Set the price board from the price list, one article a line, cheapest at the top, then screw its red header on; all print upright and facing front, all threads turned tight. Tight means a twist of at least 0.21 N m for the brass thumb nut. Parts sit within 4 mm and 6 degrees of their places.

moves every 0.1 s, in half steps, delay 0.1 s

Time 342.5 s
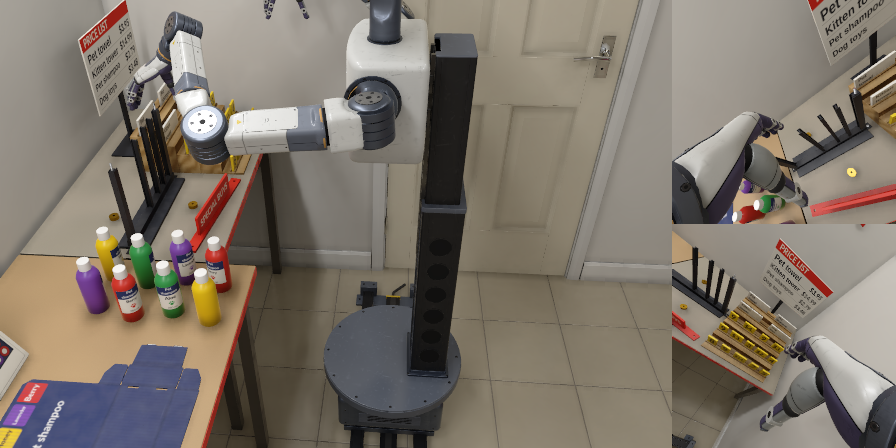C538 R459660720500600500400500509096t515488623i521606624m504606625r487607622l472604602e542667730 L382677610500600500600500491096t515512623i521394624m504394625r487393622l472396602e429658533

hold
B500502503
B500506512
B500512525
B500518539
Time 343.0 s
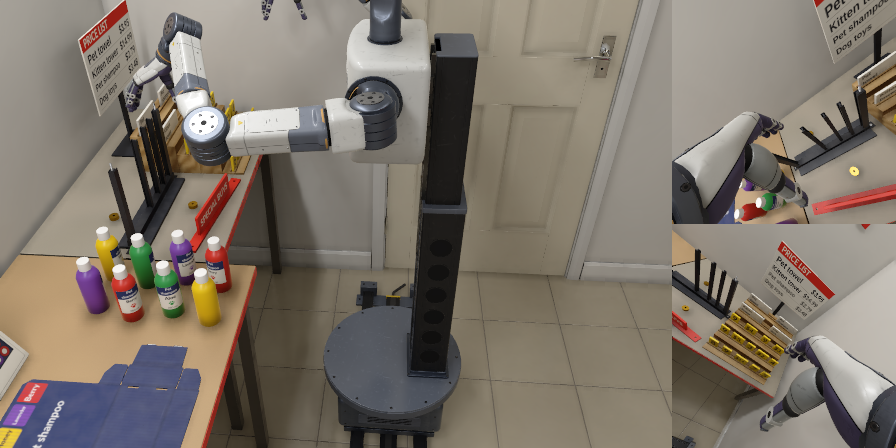C538 R456660717500600500400500507096t515488623i521606624m504606625r487607622l472604602e540667729 L382677606500600499600500493096t515512623i521394624m504394625r487393622l472396602e430658531

B501524550
B502530559
B504534567
B506536573
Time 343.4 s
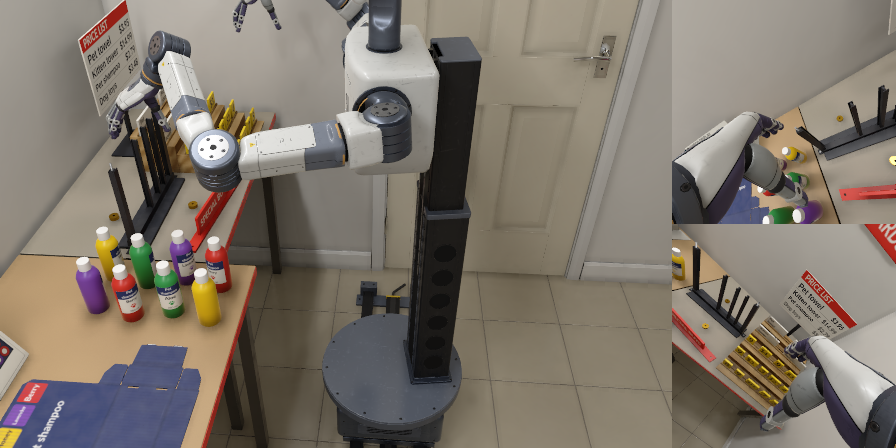C538 R436660692500600500400500492096t515488623i521606624m504606625r487607622l472604602e520667718 L380677570500600500600500508096t515512623i521394624m504394625r487393622l472396602e438658507

B508538577
B510538577
B512537578
B514535575
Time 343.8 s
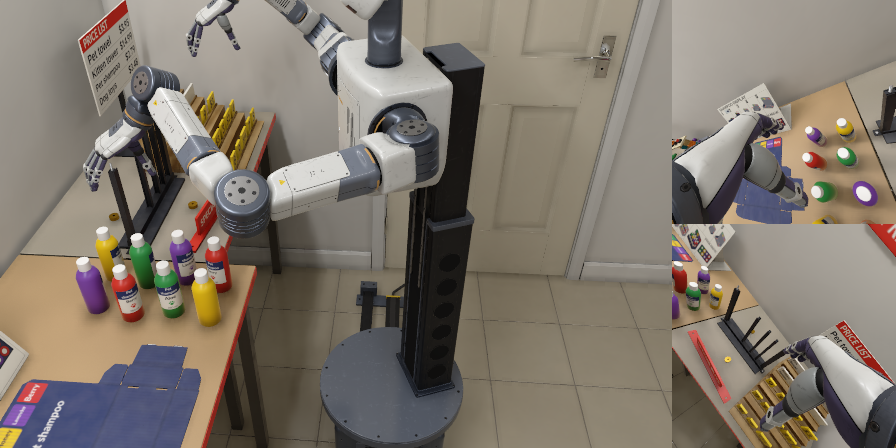C538 R411660649500600500405501469096t515488623i521606624m504606625r487607622l472604602e488667695 L384677518500600500595500531096t515512623i521394624m504394625r487393622l472396602e455658470

B515532571
B514527563
B513522554
B512517543
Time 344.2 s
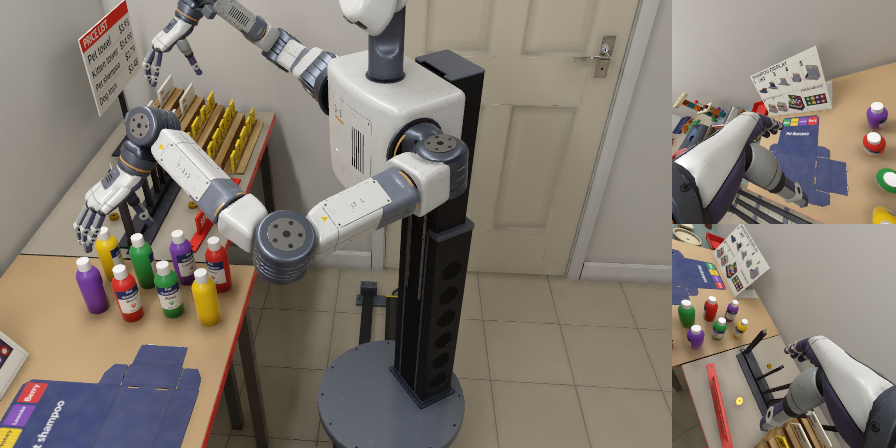C538 R395660608500600501413501451096t515488623i521606624m504606625r487607622l472604602e459667667 L394677474500600500587500549096t515512623i521394624m504394625r487393622l472396602e475658441

B510513533
B506508521
hold
hold
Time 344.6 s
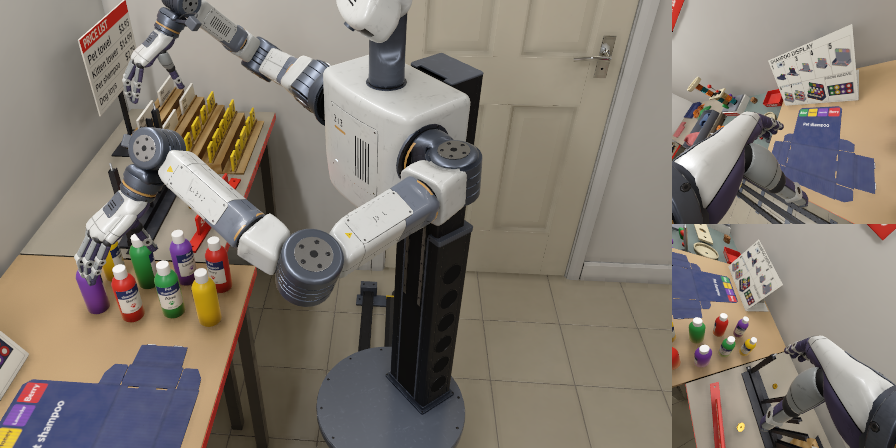C538 R389660590500600501418501443096t515488623i521606624m504606625r487607622l472604602e447667652 L400677456500600500582500557096t515512623i521394624m504394625r487393622l472396602e485658428

hold
hold
hold
hold
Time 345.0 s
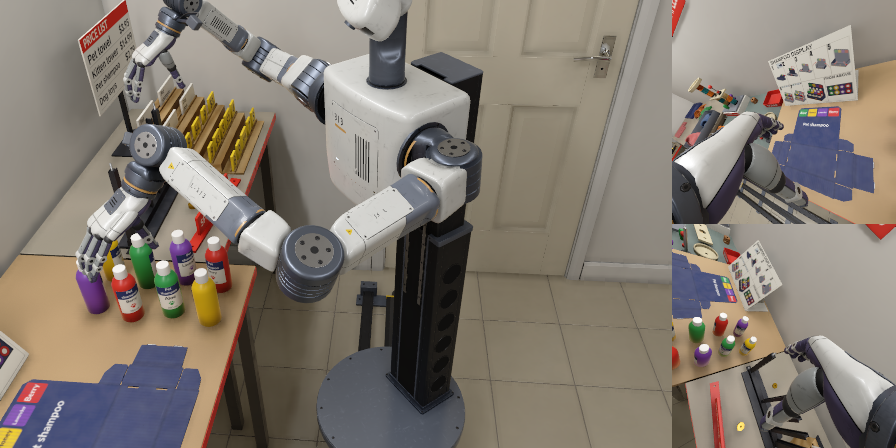C538 R389660592500600500417500444096t515488623i521606624m504606625r487607622l472604602e447667652 L400677458500600500583500556096t515512623i521394624m504394625r487393622l472396602e485658428

hold
hold
hold
hold
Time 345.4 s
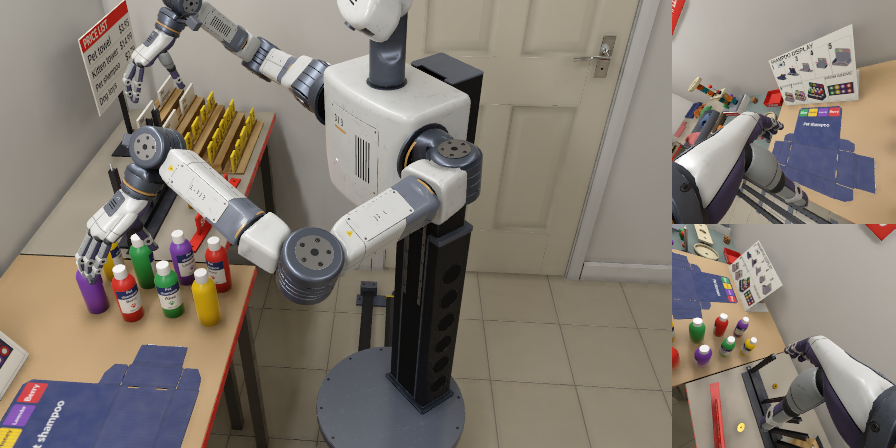C538 R389660591500600500417500444096t515488623i521606624m504606625r487607622l472604602e447667652 L400677457500600500583500556096t515512623i521394624m504394625r487393622l472396602e486658428

hold
R500498498
R500490500e500490500 L500490500e500490500
R500476502e500476500 L500474500e500474500
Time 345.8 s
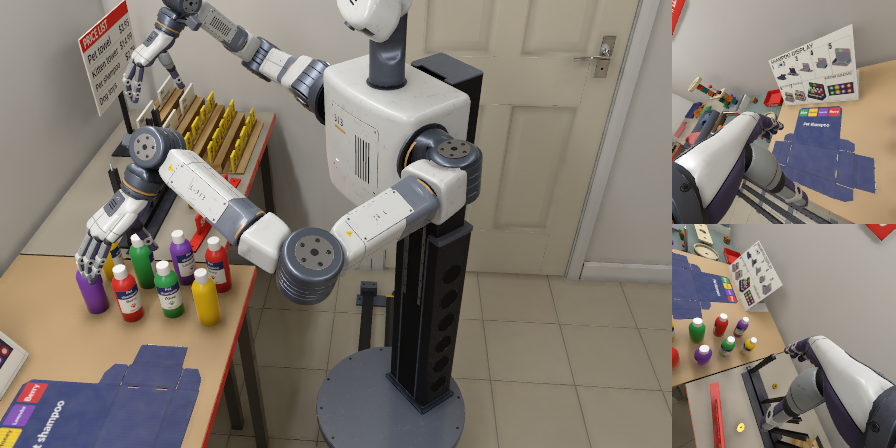C538 R389660591500600500417500444096t515488623i521606624m504606625r487607622l472604602e447667652 L400677457500600500583500556096t515512623i521394624m504394625r487393622l472396602e486658428

R500458502e498460500 L500456500e500458502
R502448500e496452499 L500448500e499454502
R501448498e496452499 L500448500e499452502
R500454498e498456499 L500454500e500456500
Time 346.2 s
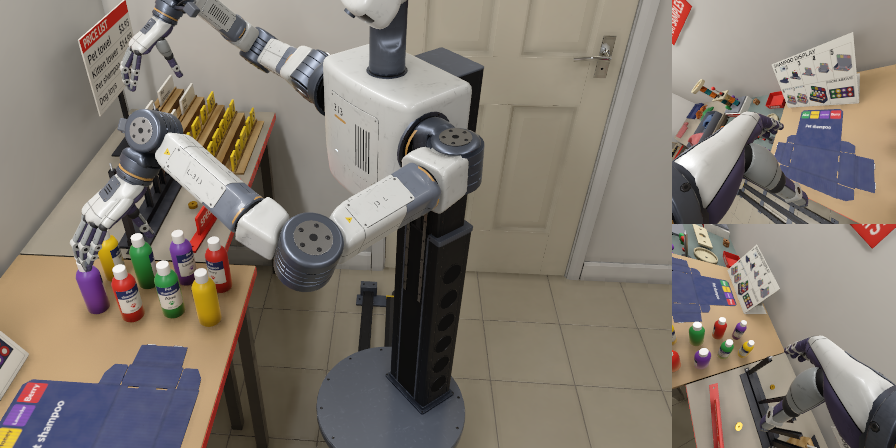C538 R390651591500600500417500444096t515488623i521606624m504606625r487607622l472604602e446660652 L400668457500600500583500556096t515512623i521394624m504394625r487393622l472396602e485652428

R498458500e500456500 L500458500e500456500
R498460500e502458500 L500460500e500458500
R500456500e502456500 L500456500e500456500
R502454500e502454500 L502456500e502454500
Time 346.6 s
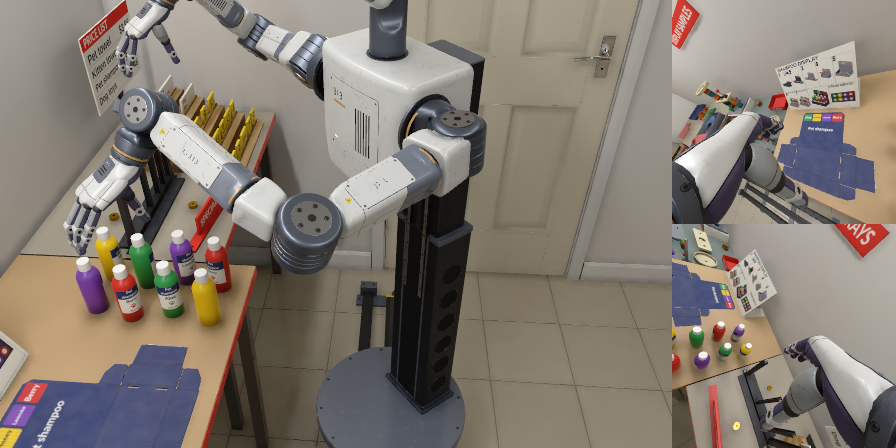C538 R389642591500600500417500444096t515488623i521606624m504606625r487607622l472604602e446651652 L400659457500600500583500556096t515512623i521394624m504394625r487393622l472396602e485643428

R502462500e507456502 L500462500e501456498
R500480500e507474502 L500478500
hold
hold
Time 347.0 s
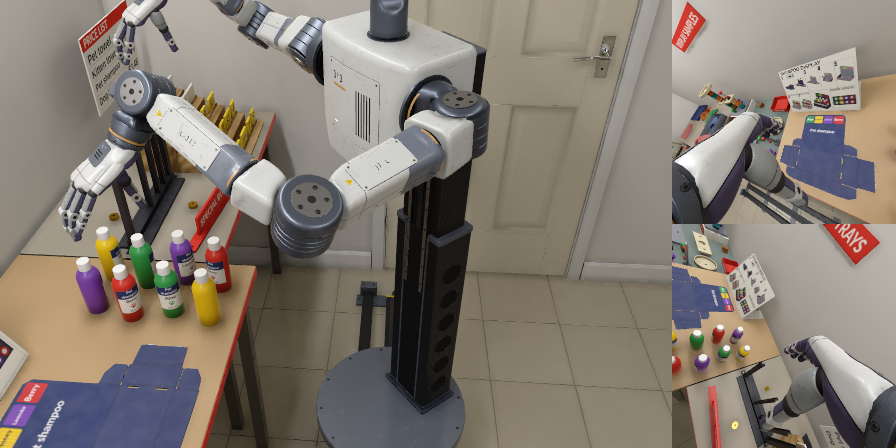C538 R390636591500600500417500444096t515488623i521606624m504606625r487607622l472604602e447643652 L400653457500600500583500556096t515512623i521394624m504394625r487393622l472396602e486634428

hold
R500498500
hold
hold
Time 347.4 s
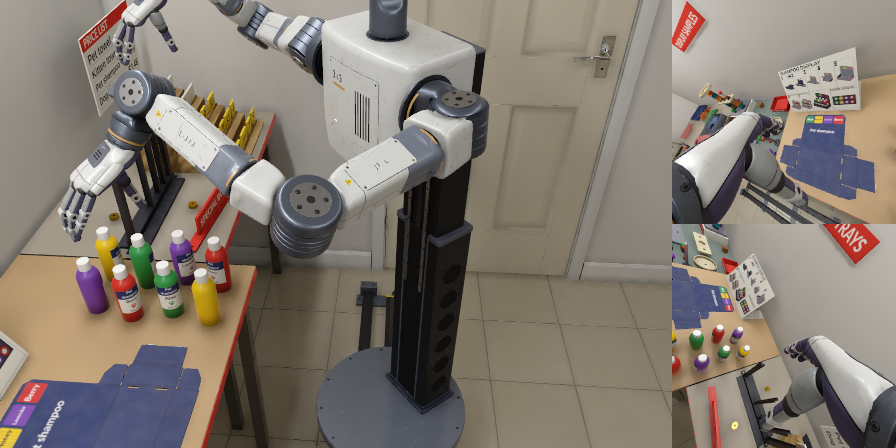C538 R389636591500600500417500444096t515488623i521606624m504606625r487607622l472604602e447643652 L400653457500600500583500556096t515512623i521394624m504394625r487393622l472396602e486634428

Rr500498500
Ri501500500m501500500r500475500l501490505 L500500500
Ri502500500m502500500r501445484l504460505
Ri502500500r502442458l507438483
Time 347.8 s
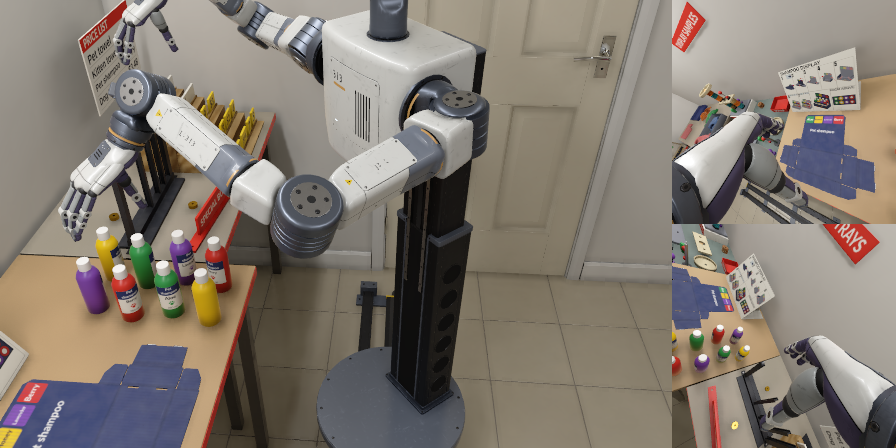C538 R389636591500600500417500444096t515488623i522605624m505606625r487590622l473598606e447643652 L400653458500600500583500556096t515512623i521394624m504394625r487393622l472396602e486634428

Rr502464448l506449456
Rr501489463l503477457
Rr501499485l500498475
Rr501500496l500501494
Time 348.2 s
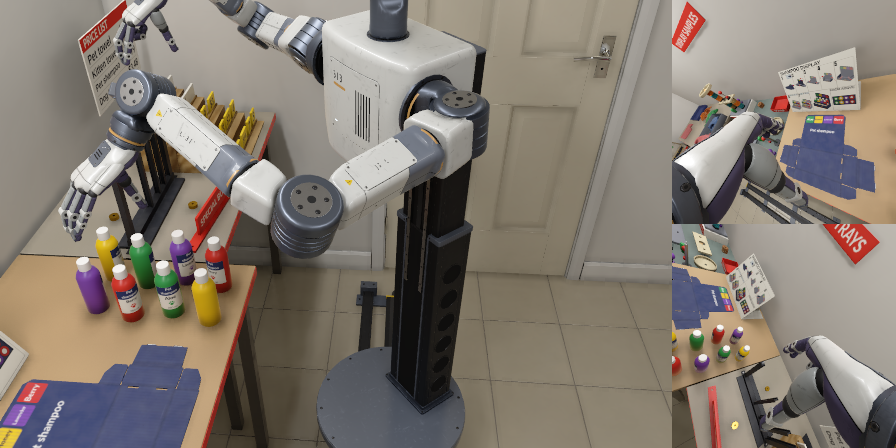C538 R390636591500600500417500444096t515488623i523606624m506606625r490541569l479538565e447643652 L400653457500600500583500556096t515512623i521394624m504394625r487393622l472396602e486634428

Rl501500498
Rr500500499l501500498
R500500498l500501497
R497502497l500500499
R497504495500502498500l500500499
R496506493e493504496
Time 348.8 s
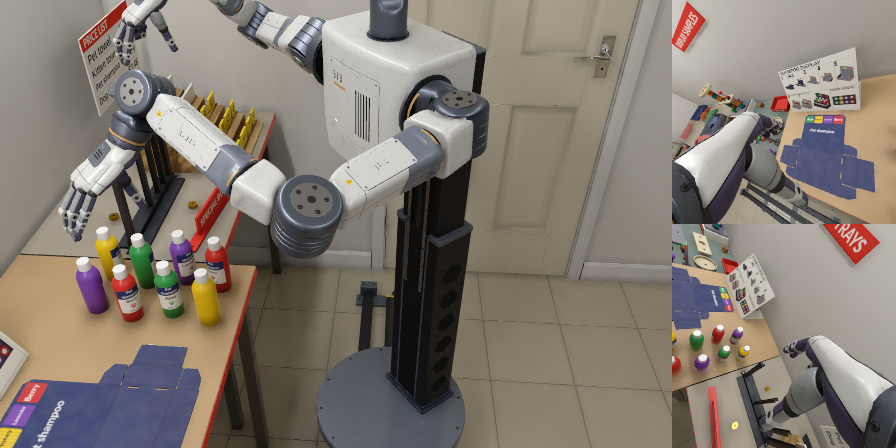C538 R389636591500600500417500444096t515488623i523606624m506606625r490540566l479539560e447643652 L400653457500600500583500556096t515512623i521394624m504394625r487393622l472396602e486634428

R496508491497502497500e490506492
R495508489497502497500e493506496
R493510487497504497500e490502492
R494510485499504496500e488504493
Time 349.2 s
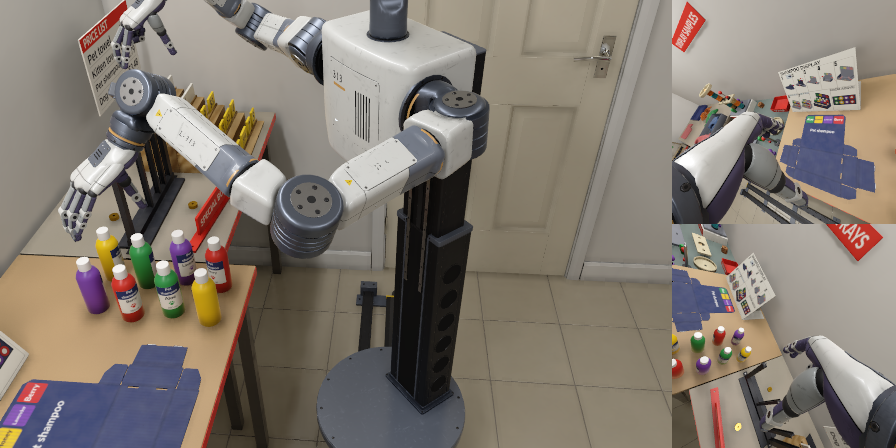C538 R389638589502600499417501445096t515488623i523606624m506606625r490540566l479539559e445644651 L400653457500600500583500556096t515512623i521394624m504394625r487393622l472396602e486634428

R494510483497504497500e487504491
R493512481497504495500e485504489
R491514480499504494500e485502491
R490514478499504494500e483500490
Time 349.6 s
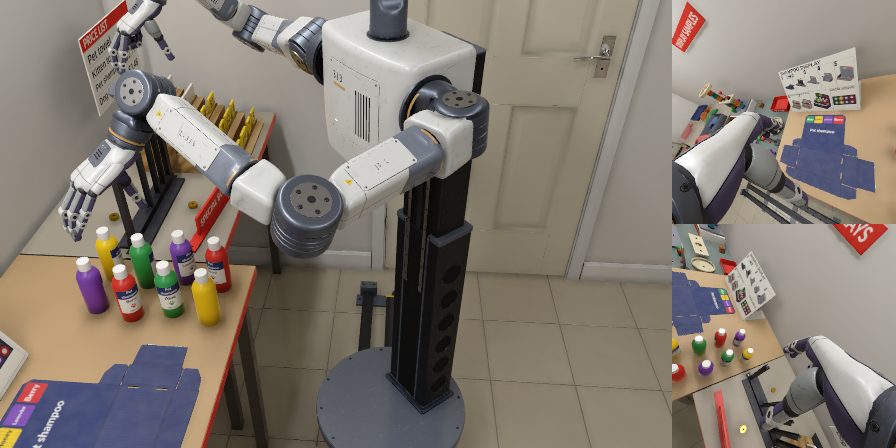C538 R387640586505600497415503447096t515488623i523606624m506606625r490540566l479539559e443645649 L400653457500600500583500556096t515512623i521394624m504394625r487393622l472396602e486634428

R490514476499506496500e485500491
R489514474499506496500e483502488
R491514473499506496500e483500488
R491514473499506494500e480500486
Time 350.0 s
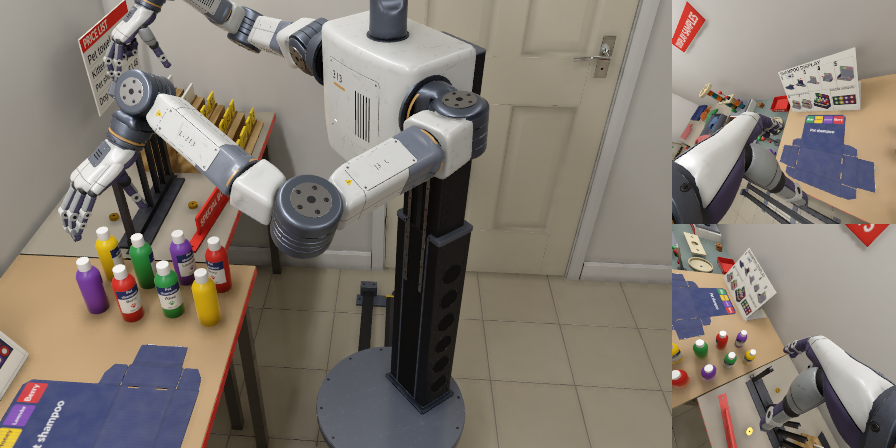C538 R385643581509600496413506450096t515488623i523606624m506606625r490540566l479539559e440645647 L400653457500600500583500556096t515512623i521394624m504394625r487393622l472396602e486634428

R491514473499508494500e480498486
R489514472501508496500e480496486
R489514472501510496500e483494490
R489514474501510496500e483492488
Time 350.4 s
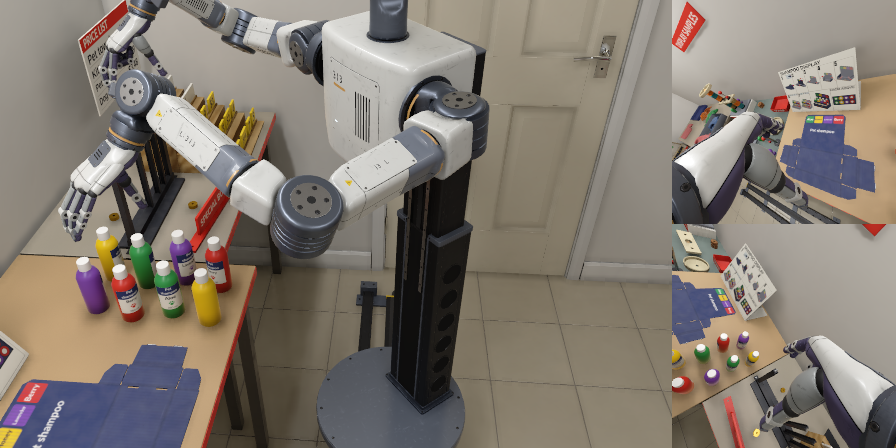C538 R384646576512599496411509455096t515488623i523606624m506606625r490540566l479539559e436644645 L400653457500600500583500556096t515512623i521394624m504394625r487393622l472396602e486635428

R489514474501510496500e483494488
R490514476501510498500e482492486
R490514476503512497500e483490488
R488514478504512499500e482488486
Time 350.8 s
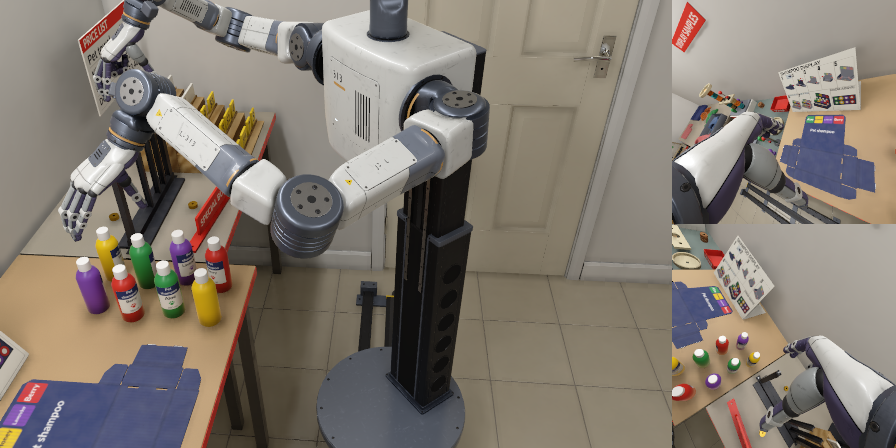C538 R382648570515599496409512461096t515488623i523606624m506606625r490540566l479539559e432642642 L400653457500600500583500556096t515512623i521394624m504394625r487393622l472396602e486634428

R487512481504514499500
R488514484504514499500e488484493
R489512488504514499500e487482491
R487514491504516501500e490484492
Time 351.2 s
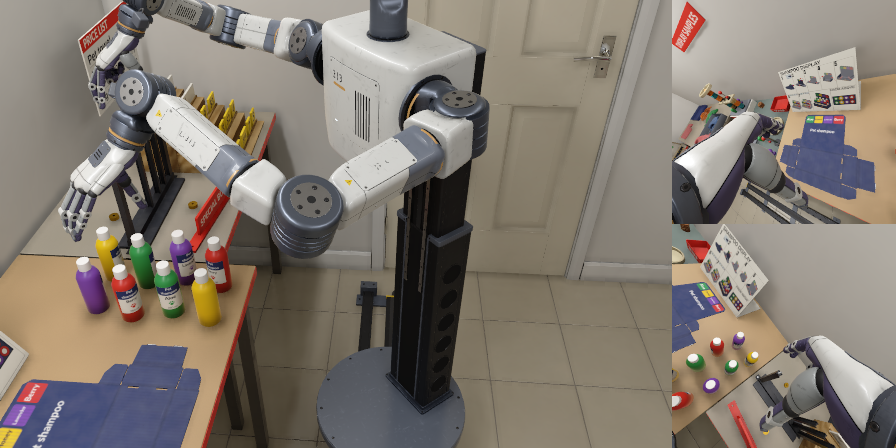C538 R379651567515599497406514470096t515488623i523606624m506606625r490540566l479539559e429639640 L400653457500600500583500556096t515512623i521394624m504394625r487393622l472396602e486634428

R486512493504516501500e490482492
R486514495504518501500e493478498
R485514500505518503500e496480499
R486514503505518503500e496480499
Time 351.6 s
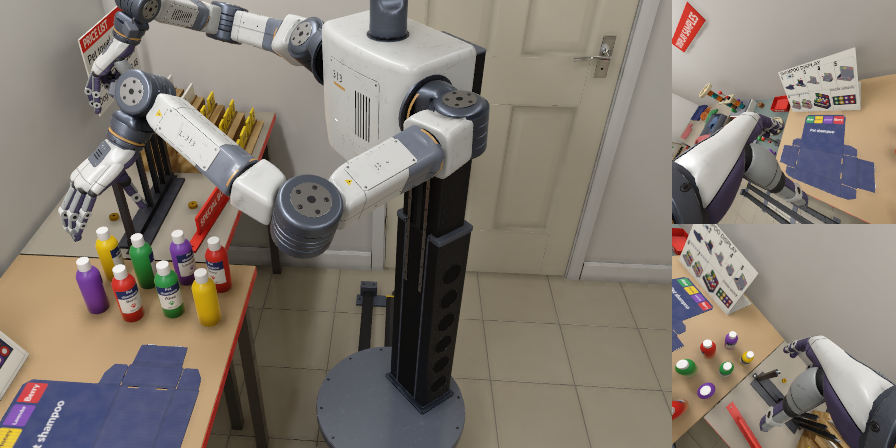C538 R377653565515599499403514481096t515488623i523606624m506606625r490540566l479539559e427636639 L400653457500600500583500556096t515512623i521394624m504394625r487393622l472396602e486635428

R485514508505518503500e495480497
R486512512505520503500e499482502
R485514514505520503500e500482502 Le500498498
R485514514505520503500e500484502
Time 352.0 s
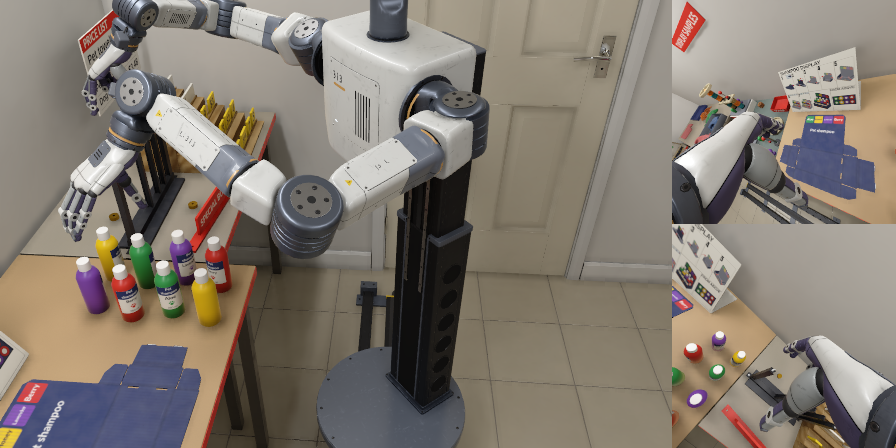C538 R374656566513599500401513495096t515488623i523606624m506606625r490540566l479539559e427632639 L400653457500600500583500556096t515512623i521394624m504394625r487393622l472396602e486634428

R485514516503520503500
R488516517503520503500
R487516522503520503500
R487514524503520505500
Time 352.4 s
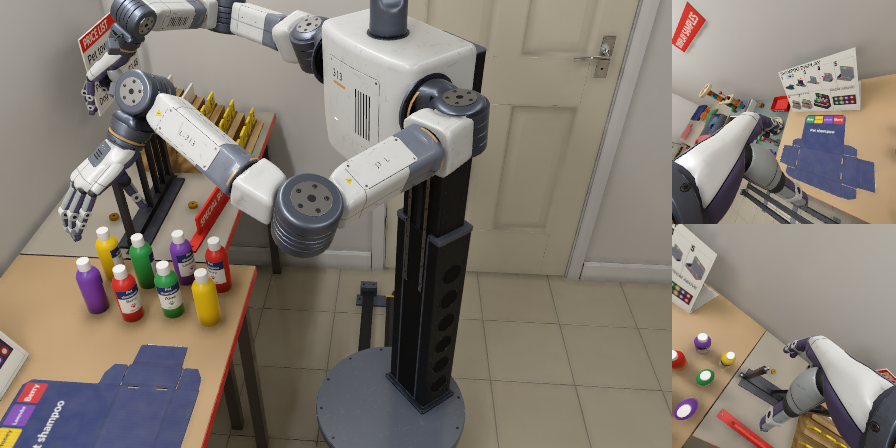C538 R371659570511599501401511509096t515488623i523606624m506606625r490540566l479539559e427630639 L400653457500600500583500556096t515512623i521394624m504394625r487393622l472396602e486634428

R487514524503520505500
R489516523501518506500
R489516523501518504500
R489514523501518504500
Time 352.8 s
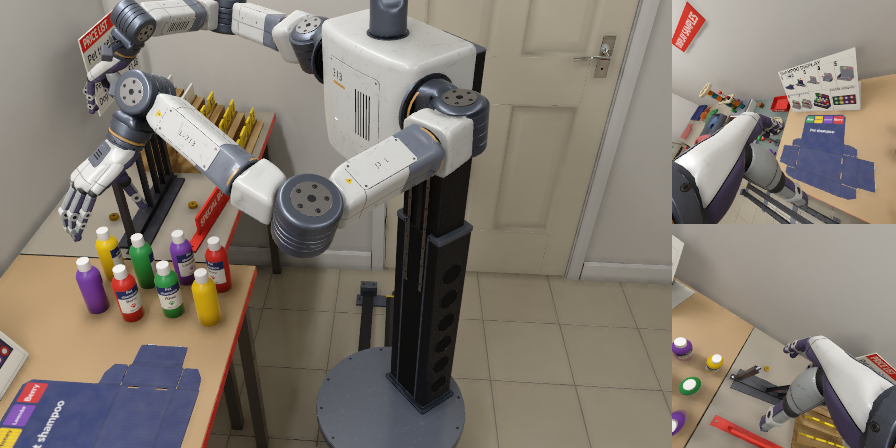C538 R368662574507600501403507522096t515488623i523606624m506606625r490540566l479539559e428630640 L400653457500600500583500556096t515512623i521394624m504394625r487393622l472396602e486634428

R491514523501516504500
R491516523501516504500
R493516522500516502500
R493514522501514504500
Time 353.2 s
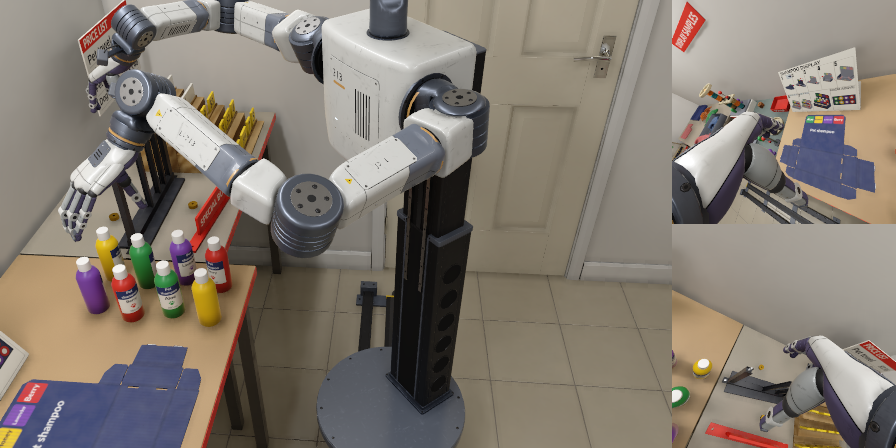C538 R366665579505600501406504533096t515488623i523606624m506606625r490540566l479539559e429630641 L400653457500600500583500556096t515512623i521394624m504394625r487393622l472396602e486634428

R495514520501514504500
R496514517500512502500
R496512516499512502500e503500505
R496512516499510502500e506500507
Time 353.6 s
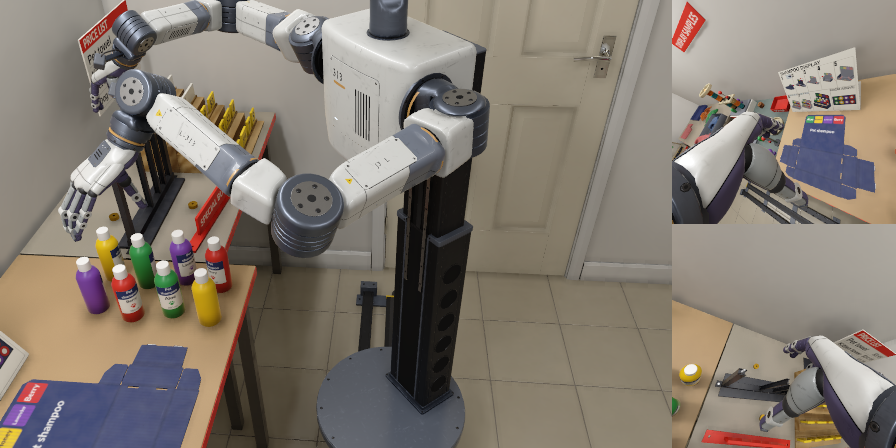C538 R365668583503600501409502542096t515488623i523606624m506606625r490540566l479539559e430630642 L400653457500600500583500556096t515512623i521394624m504394625r487393622l472396602e486634428

R495510514499510502500e503500505
R497510513500510502500
R499510511500508502500e503498503
R499510511500506502500e503498505
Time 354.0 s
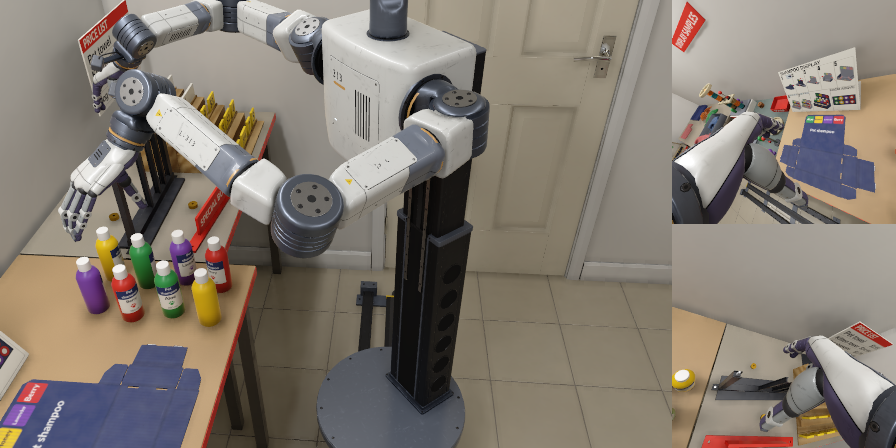C538 R364670586501600500413501549096t515488623i523606624m506606625r490540566l479539559e431630643 L400653457500600500583500556096t515512623i521394624m504394625r487393622l472396602e486634428

R498508509500504502500e503500503
R500506506500504502500e501500504
R499504504500504500500e500500502
Re500500502
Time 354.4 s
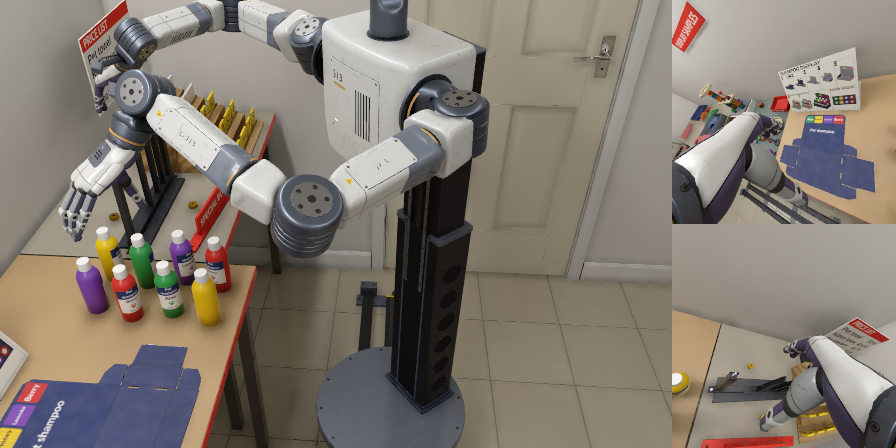C538 R364672588500600500414500552096t515488623i523606624m506606625r490540566l479539559e432630644 L400653457500600500583500556096t515512623i521394624m504394625r487393622l472396602e486634428

R500502502500502500500e500500502
R500502500e500500502
Re500500502
Re502498501
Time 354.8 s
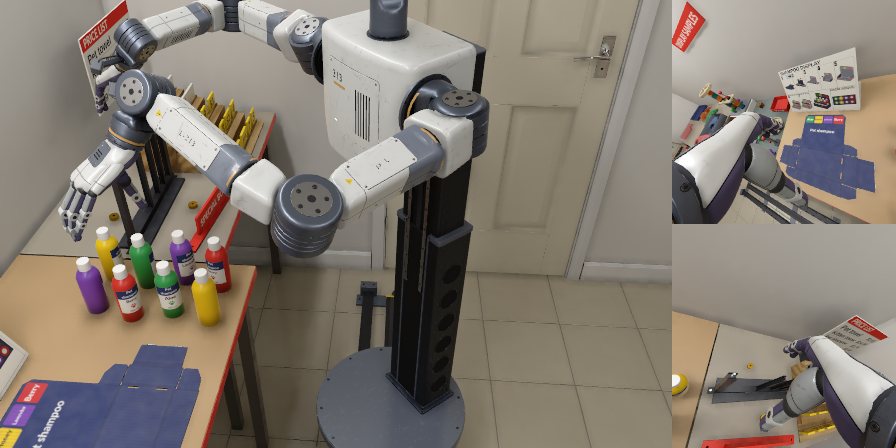C538 R364672588500600500415500553096t515488623i523606624m506606625r490540566l479539559e432630644 L400653457500600500583500556096t515512623i521394624m504394625r487393622l472396602e486634428

Re500500502
Re500500502
hold
hold
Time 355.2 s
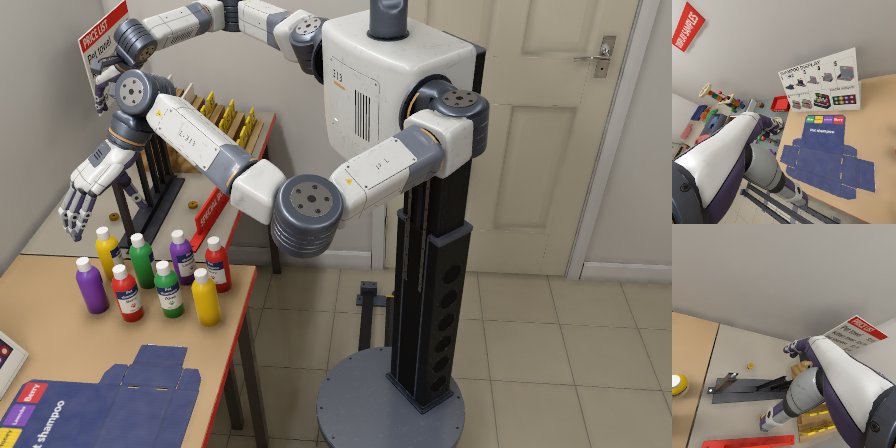C538 R364672588500600500415500553096t515488623i523606624m506606625r490540566l479539559e432630644 L400653457500600500583500556096t515512623i521394624m504394625r487393622l472396602e486634428

R481518513t500508501i500489501m500492500
R461540526t500512501i500485501m500488500
R442560539501500498500t500513501i501487500m500488500
R431568544503500497500t500512500i501489500m500488500
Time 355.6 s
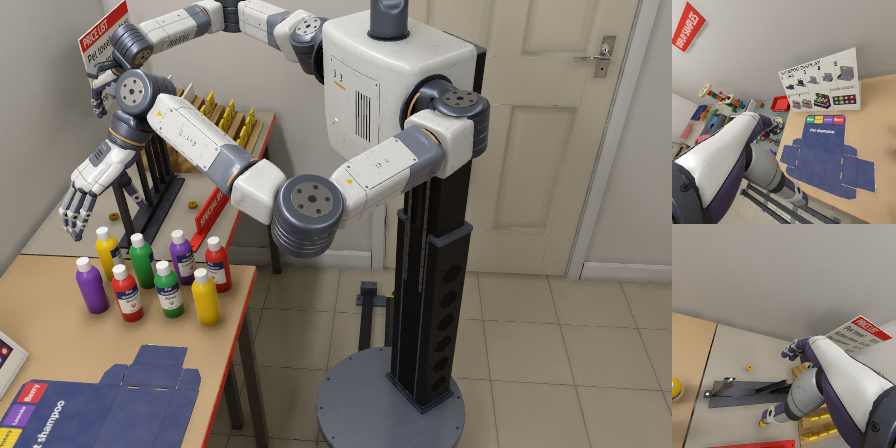C538 R359677591501600500415500553082t515497624i523593625m506597625r490540566l479539559e432630644 L400653457500600500583500556096t515512623i521394624m504394625r487393622l472396602e486634428

R425572548503500497500t500513500i500495500m500488500
R424572550504500499500t500505500i500495500m500490500
R426572550504500499500t500505500i500495500m500495500
R429570547t500503500i500498500
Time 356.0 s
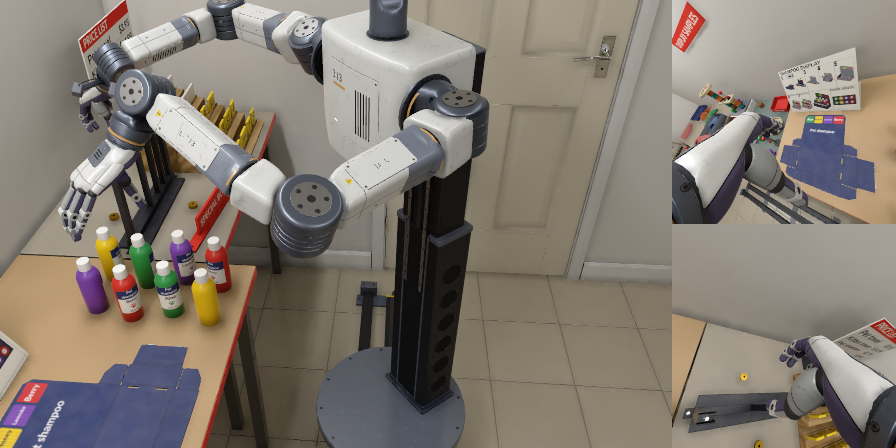C538 R344691601503600503415501553060t515509624i524584625m506583625r490540566l479539559e429633640 L400653457500600500583500556096t515512623i521394624m504394625r487393622l472396602e486634428

R438562540502500500500t501514499i499494500m500495499r500500498l500501498
R451548533502500500500t500503500i500498500m500498500r500499500l500501500
R471526517t500498500i500499500m501500500r500500501l500500501
R489510507i500502500r500500501
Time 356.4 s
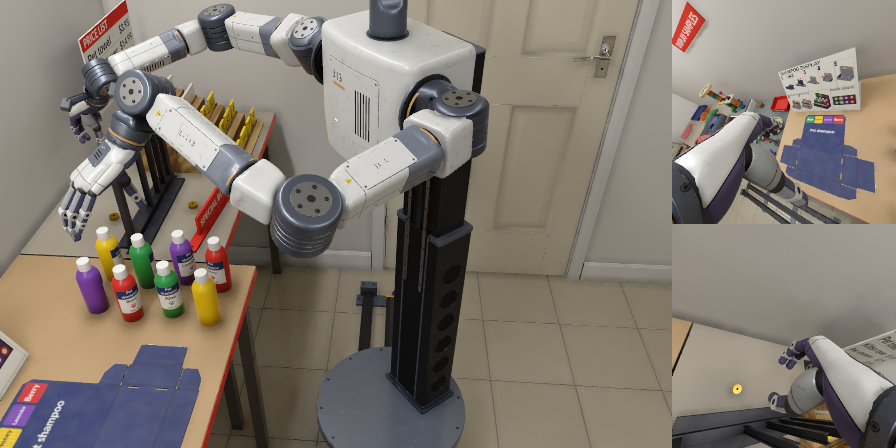C538 R333702608505600504415502553048t516517624i523580625m506580625r490540565l479539559e424638635 L400653457500600500583500556096t515512623i521394624m504394625r487393622l472396602e486634428

Rm500501500
Ri500501500
hold
Re498494499
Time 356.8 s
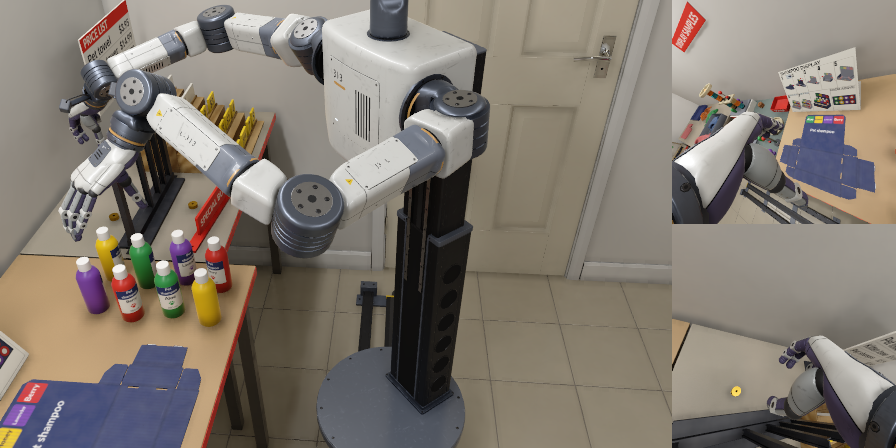C538 R333703609504600504415501553054t515512624i523581625m506581625r490540566l478539560e423639634 L400653457500600500583500556096t515512623i521394624m504394625r487393622l472396602e486634428

Re496482499
hold
R500498500e496480499
Re495482497
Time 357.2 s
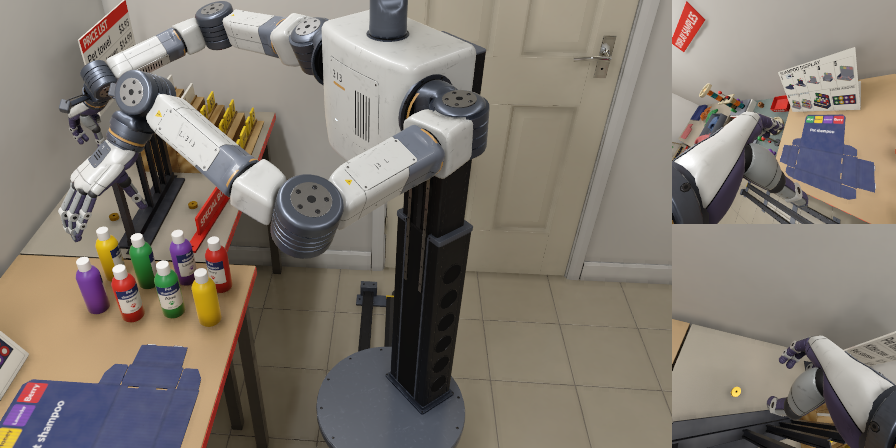C538 R332703608504600504415501553054t515512624i523581625m506581625r490540566l478539560e423636634 L400653457500600500583500556096t515512623i521394624m504394625r487393622l472396602e486634428

Re495482497
Re495482497
Re495480495 Le500498498
Re495478495 Le500498498
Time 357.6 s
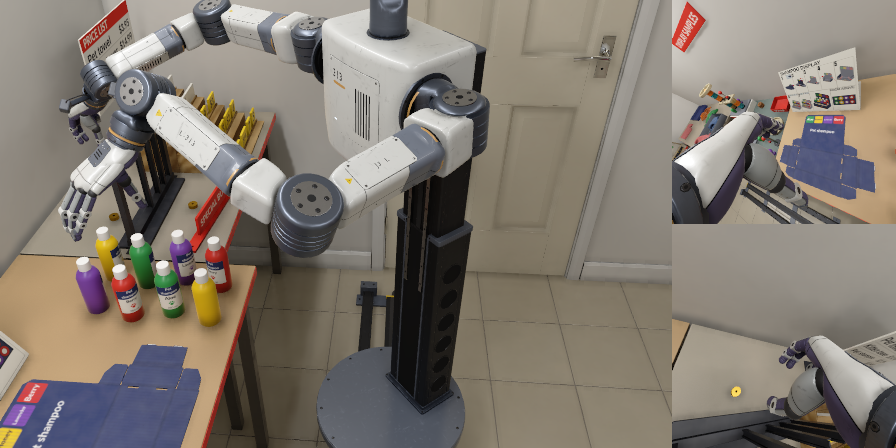C538 R332703609504600504415501553054t515512624i523581625m506581625r490540566l478539560e422633634 L400653457500600500583500556096t515512623i521394624m504394625r487393622l472396602e486634428

hold
Re495480495 Le498498500
Re494476493 Le498500500
Re496470491
